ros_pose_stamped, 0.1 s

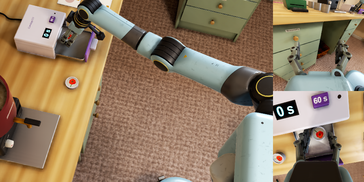R 694 -536 813, 38 -7 -92, -18 -98 0, 58. L 404 314 728, 79 -59 -14, -58 -81 9, 104. Camera 412 277 1997, -2 -48 -88, -97 -19 12
right_pose: {position: {x: 0.6937, y: -0.5358, z: 0.8131}, orientation: {x: 0.977, y: -0.087, z: 0.195, w: 0.017}}
right_gripper: {position: 0.0583}
left_pose: {position: {x: 0.4037, y: 0.3137, z: 0.7280}, orientation: {x: 0.728, y: -0.203, z: 0.611, w: 0.235}}
left_gripper: {position: 0.1040}

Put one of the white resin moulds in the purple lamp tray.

right_pose: {position: {x: 0.6826, y: -0.5262, z: 0.8336}, orientation: {x: 0.977, y: -0.087, z: 0.194, w: 0.017}}
left_pose: {position: {x: 0.4035, y: 0.3136, z: 0.7283}, orientation: {x: 0.728, y: -0.204, z: 0.611, w: 0.235}}
